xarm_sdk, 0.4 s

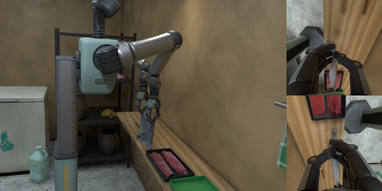R 403 51 190, 0 0 -100, -100 -1 0, 0, tips 0 -5 144, 23 -4 144, 0 10 149, -23 -1 144. L 406 269 188, 1 0 -100, 100 0 1, 0, tips 0 6 143, 23 -6 144, 0 -11 147, -23 -8 146. Base. Camera -122 -1311 691, 31 92 -23, 95 -30 6
right.set_servo_cartesian([403.5, 51.3, 189.7, 180.0, 0.2, -89.5])
right.set_gripper_position(0)
right.move_thumb(0.0, -5.1, 144.1)
right.move_index(23.0, -3.6, 144.1)
right.move_middle(0.0, 9.8, 149.0)
right.move_ring(-23.0, -0.9, 144.1)
left.set_servo_cartesian([406.1, 268.8, 188.3, 179.7, 0.3, 89.9])
left.set_gripper_position(0)
left.move_thumb(0.0, 6.3, 142.7)
left.move_index(23.0, -6.1, 144.5)
left.move_middle(0.0, -11.2, 147.0)
left.move_ring(-23.0, -8.2, 145.8)
base.move(0.0, 0.0, 0.0)

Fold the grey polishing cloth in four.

right.set_servo_cartesian([435.2, 49.9, 173.2, 180.1, 0.1, -89.7])
right.move_thumb(0.0, 2.0, 140.8)
right.move_index(23.0, -3.2, 144.2)
right.move_middle(0.0, -1.8, 144.6)
right.move_ring(-23.0, -0.1, 144.9)
left.set_servo_cartesian([437.8, 268.9, 172.0, 179.6, 0.4, 90.0])
left.set_gripper_position(1)
left.move_thumb(0.0, 2.0, 140.6)
left.move_index(23.0, -5.8, 144.3)
left.move_middle(0.0, -4.5, 144.6)
left.move_ring(-23.0, -6.1, 144.3)
base.move(0.0, 0.2, 0.0)
